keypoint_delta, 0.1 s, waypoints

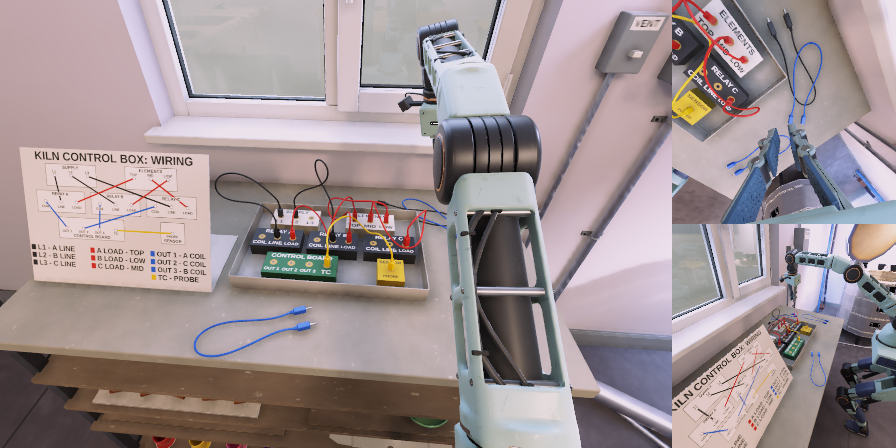R 249 397 660, 24 97 0, 44 -11 89, 17. Base. Camera 589, 0 63 77, 100 0 0

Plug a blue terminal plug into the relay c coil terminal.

R506607528595457482573462489 B500499500
